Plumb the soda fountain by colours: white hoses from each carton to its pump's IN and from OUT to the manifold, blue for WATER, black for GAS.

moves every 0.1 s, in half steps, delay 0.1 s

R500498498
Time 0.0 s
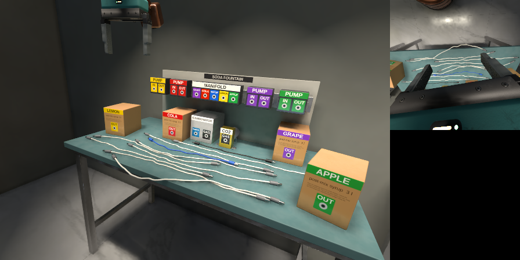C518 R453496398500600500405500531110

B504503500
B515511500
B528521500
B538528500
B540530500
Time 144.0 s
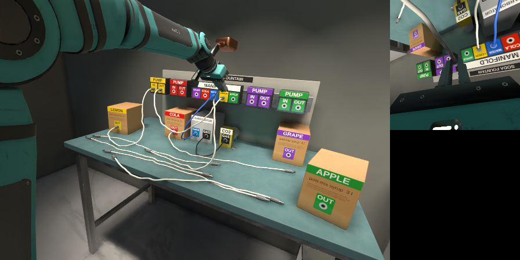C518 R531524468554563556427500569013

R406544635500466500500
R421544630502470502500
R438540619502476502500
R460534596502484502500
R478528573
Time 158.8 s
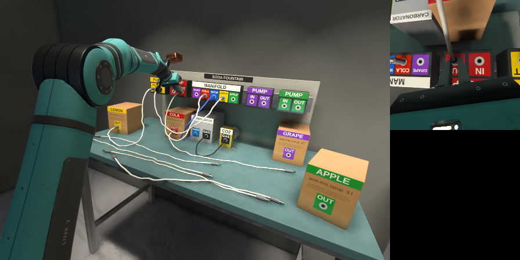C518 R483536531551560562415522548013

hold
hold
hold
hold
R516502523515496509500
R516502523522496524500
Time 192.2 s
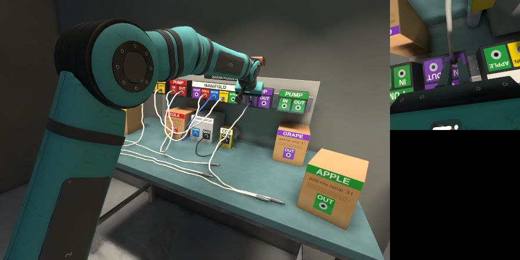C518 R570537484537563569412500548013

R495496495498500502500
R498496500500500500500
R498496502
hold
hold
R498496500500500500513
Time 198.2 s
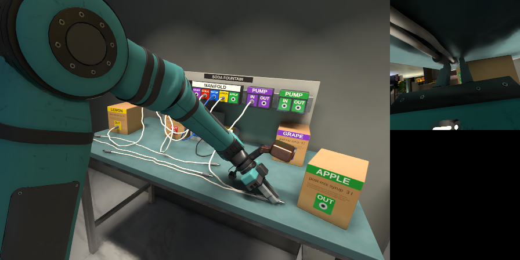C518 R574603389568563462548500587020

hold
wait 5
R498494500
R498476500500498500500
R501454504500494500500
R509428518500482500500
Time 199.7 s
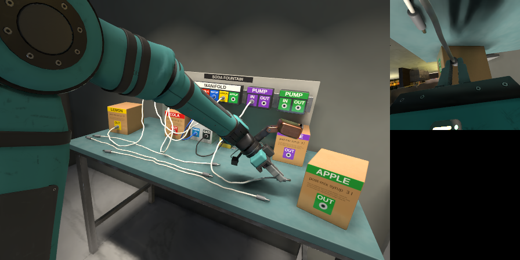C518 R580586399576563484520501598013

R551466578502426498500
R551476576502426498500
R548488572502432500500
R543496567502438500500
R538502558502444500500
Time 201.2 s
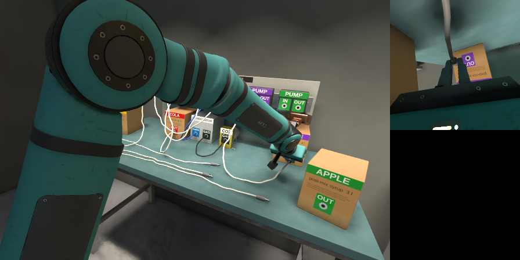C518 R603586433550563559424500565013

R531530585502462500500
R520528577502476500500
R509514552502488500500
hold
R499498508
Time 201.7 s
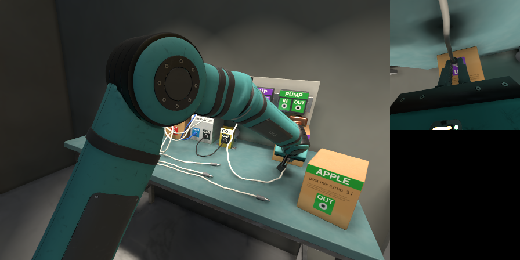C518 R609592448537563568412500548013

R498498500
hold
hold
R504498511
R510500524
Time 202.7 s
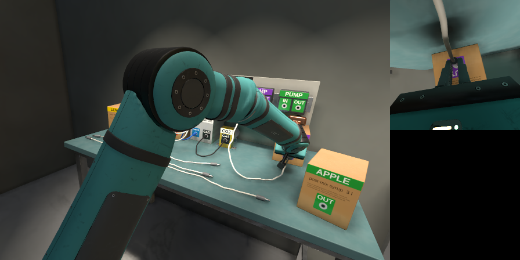C518 R612593455537563568412500548013

R509498520502500498500
R507498518
R505496515502500498500
R506496513
hold
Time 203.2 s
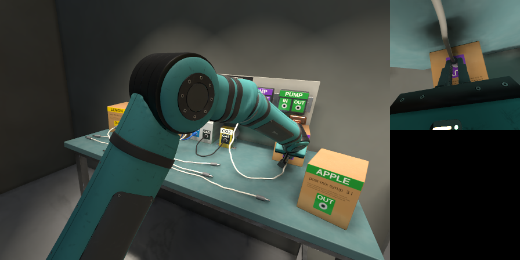C518 R614593458537563568412500548013

hold
hold
R507498518505500497500
R513498527505500495500
R516498535501500482500
R516500535493502470500
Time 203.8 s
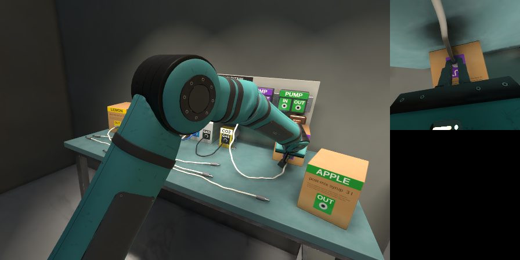C518 R615593459538562569412502547013

R515500531487502461500
R513498529487502459500
R513498529491500470500
hold
hold
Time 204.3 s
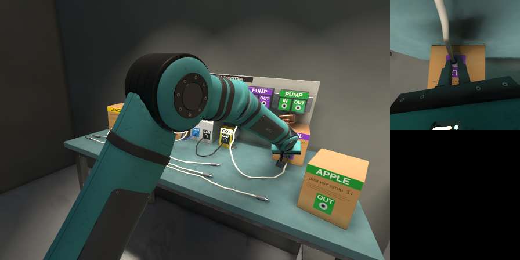C518 R615593460552560561415525547013

hold
hold
R513500527515500507500
R513500527522498522500
R513500527528498534500
R514500525530498538500
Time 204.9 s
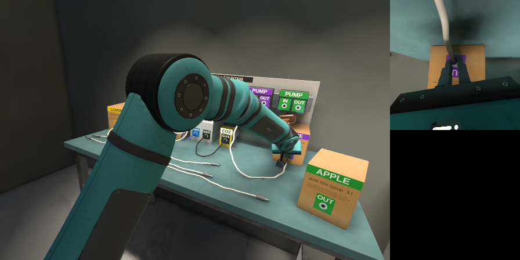C518 R615593461546561565413516547013

R514500525530500538500
R514500525528500536500
R514500525522500524500
hold
hold
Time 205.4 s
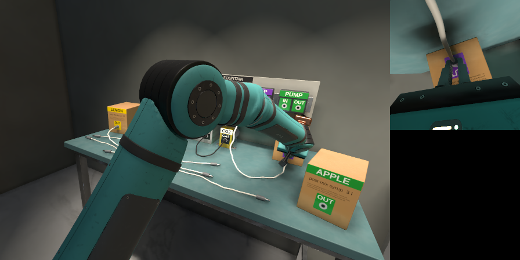C518 R615593461529561574413486546013

R511500526
hold
hold
R513500529499502484500
R513500529492502468500
R513500529486502457500
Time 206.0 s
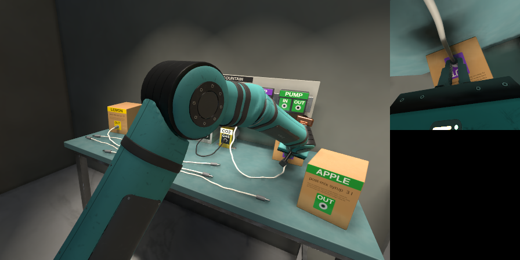C518 R615593461532561572412491547013

R513500529484502452500
R513500529484502452500
R513500529486502455500
R513500529492500466500
hold
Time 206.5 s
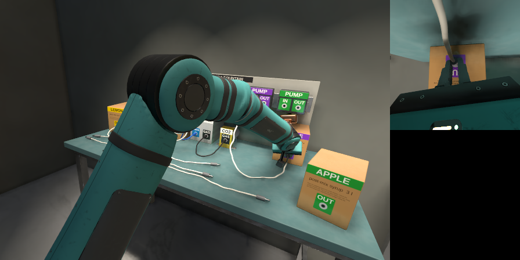C518 R615593461550560563415521548013

hold
hold
hold
R509498518501500496500
R504498509498500498500
R502498502496500499500
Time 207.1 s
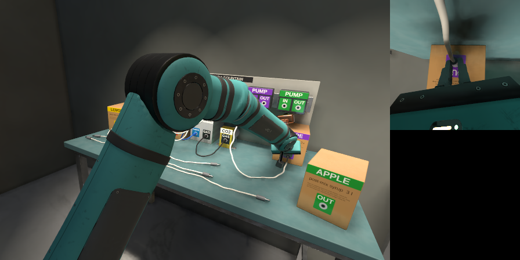C518 R615593461552559562415526547013

R498496498496500501500
hold
hold
hold
hold
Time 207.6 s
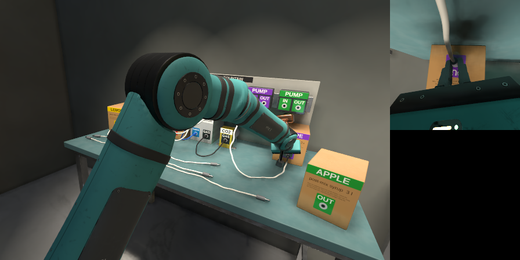C518 R615593461552560561415526546013

R498498500498500502513
R496498497
R487498481
R476494463500500500500
R471484450
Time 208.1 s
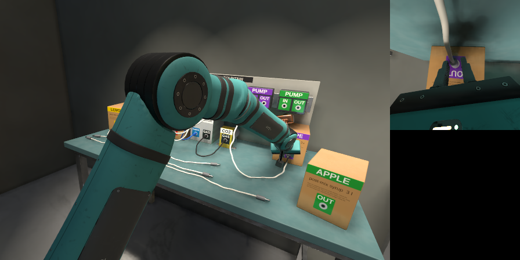C518 R614594460551561560415526546026

R465476449500502500500
R449462446502508502500
R428450440501514504500
R410440437503520505500
R400436437505524507500
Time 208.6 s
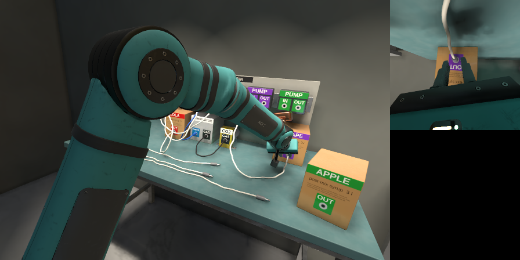C518 R602586447554561558418524552026

R397438442505528507500
R394438446505530507500
R389438449507532507500
R381436448507536507500
R371436450508540510500
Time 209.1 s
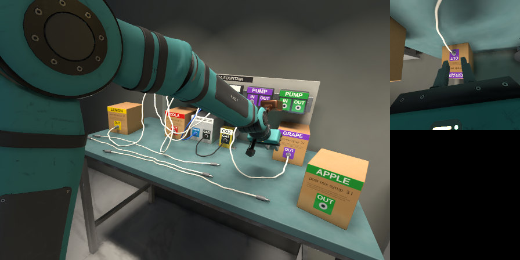C518 R580574436562562548430517569026

R360444454510544510500
R354458463512550510500
R349480478515554509500
R350504495517558507500
R357534516517560507500
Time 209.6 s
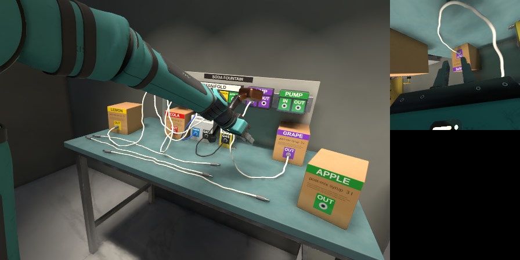C518 R553566429571563532454507589026

R368558535517560505500
R380578553515560505500
R399588565512556502500
R426588572504550501500
R454580571496542501500
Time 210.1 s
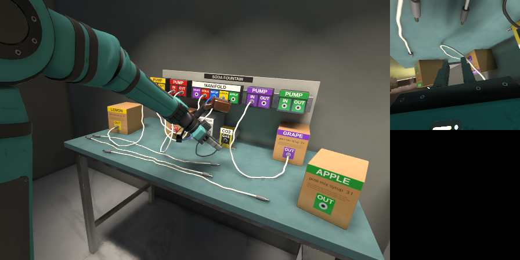C518 R528579438578562508494495600026

R483562562491530502500
R500544547489518502500
R506522525
R504508511496504501500
hold
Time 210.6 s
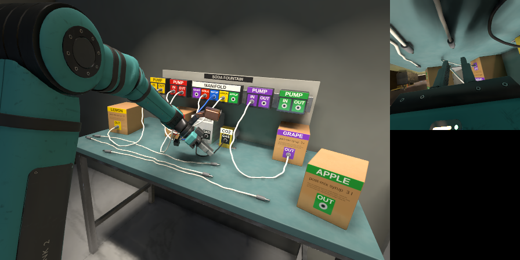C518 R525590449578562491512500599026

hold
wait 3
R502498498
hold
hold
R500498498
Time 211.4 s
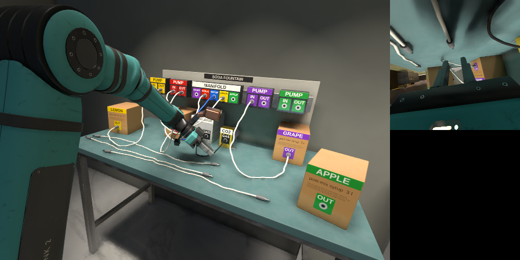C518 R525590449577563490512500599026

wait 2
R505512497
R509526494500502500500
R514546492
R513554494
R509552496
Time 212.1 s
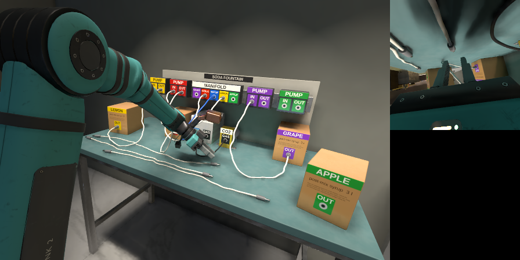C518 R526594448577563490513500599026

R505542497
R503526496
hold
hold
hold
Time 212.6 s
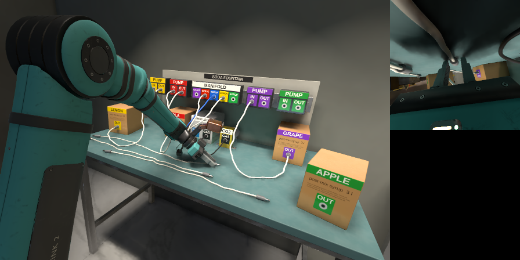C518 R528603448577563489513500599026

R498496500500502500474
hold
hold
hold
R500498498
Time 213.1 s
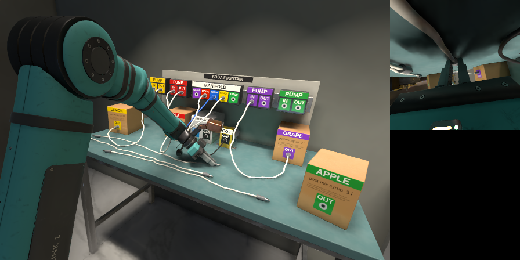C518 R528603448577563489514500599013

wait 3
R499494496
R501482484
R504468466500498500500
R512450437502496500500
R517440410500492500500
R524436382500486500500
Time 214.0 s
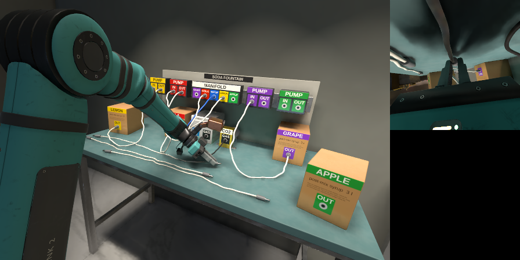C518 R528599444577563490513500599013

R529440365500482500500
R533450356500478500500
R536458350500474500500
R538466348500472500500
R540470349500470500500
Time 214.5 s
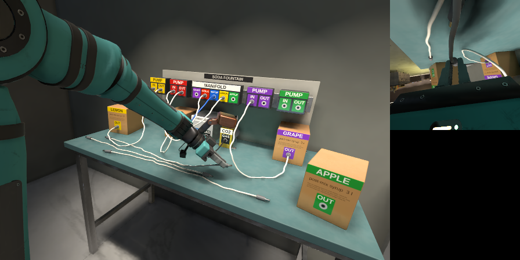C518 R536587413578563502498500600013

R544472349500470500500
R547476352500468500500
R552478361500468500500
R556482370500470498500
R559486391500474498500
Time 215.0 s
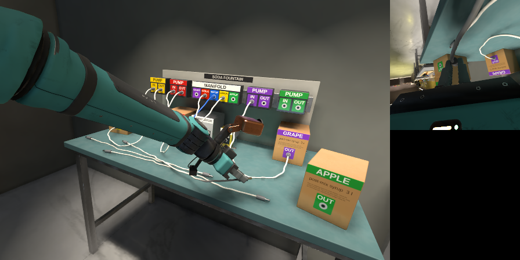C518 R544583385575563518477500597013

R556492415500478498500
R555496433500480500500
R554498441500482500500
R552498447500484500500
R549498454500484498500
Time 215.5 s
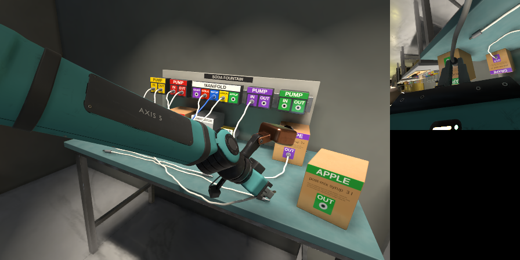C518 R557582366571563531459500591013

R548498460500486498500
R545498464500486498500
R545500464500486500500
R545504468498486500500
R545508474500484500500
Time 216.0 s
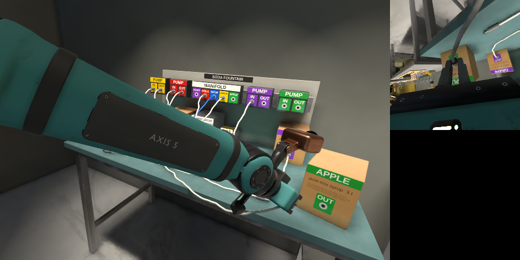C518 R567582359568563538451500587013

R544510480500480498500
R548512482500476498500
R551514487500474498500
R555526508500472498500
R560540537500470500500
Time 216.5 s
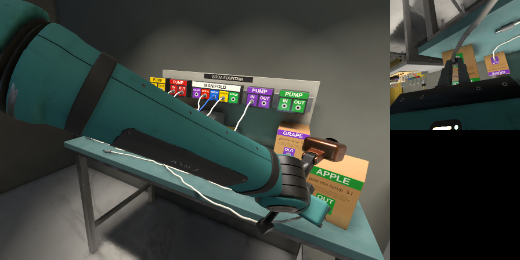C518 R577585354562563547439500579013

R558542547500476500500
R554534540
R536518523
hold
hold
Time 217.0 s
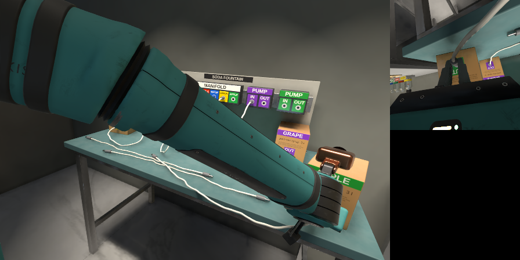C518 R589593362554563556428500570013

hold
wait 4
R496496499
hold
hold
hold
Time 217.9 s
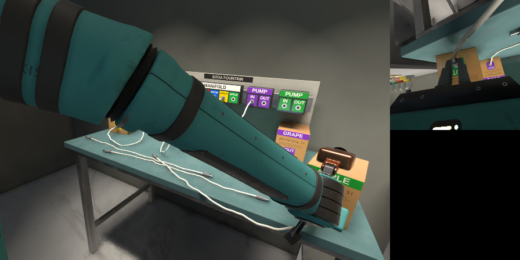C518 R589593362554563556428500570013

R506500509
R517502519
R527504529
R529502530
R524500525502500498500
R520496522
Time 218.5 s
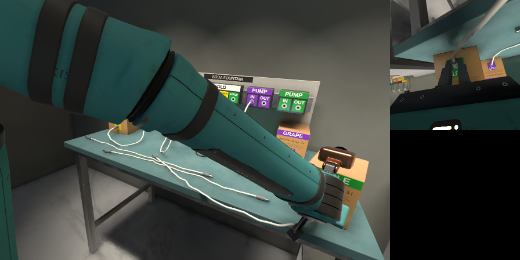C518 R593594366554563555428500570013

R529496532
R537496541504500501500
R534498537516500513500
R526498527530498524500
R517498517541500534500
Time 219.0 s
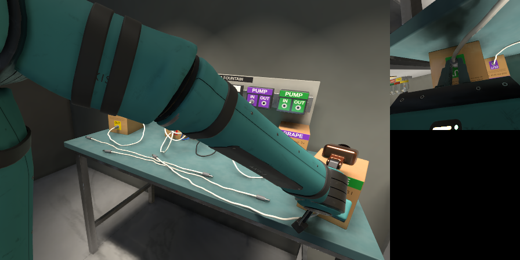C518 R599594372552563558429495570013

R514496515540500536500
R510496512530502526500
R508496510
R507496507508502503500
hold
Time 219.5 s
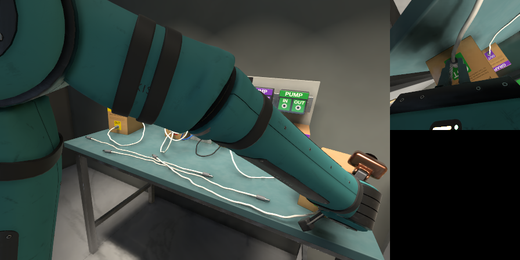C518 R600594373539559571432467566013

hold
hold
R503496507494500489500
R503496507489500484500
R504496509502500498500
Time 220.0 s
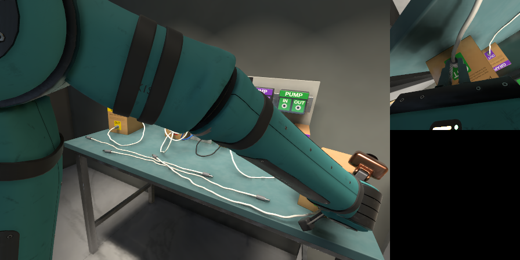C518 R600594373540560570432469566013

R504496509521500516500
R506496509511500506500
R506496509485500481500
R506496509459502456500
R504496509455502447500
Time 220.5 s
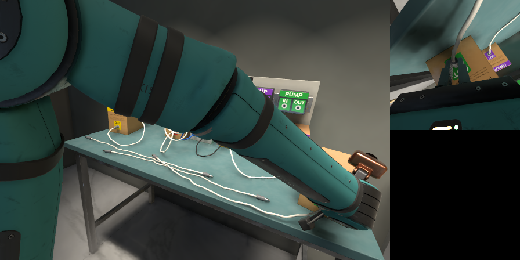C518 R601594374541561568431472567013

R502496509467500459500
hold
hold
hold
hold
R503496505519498516500
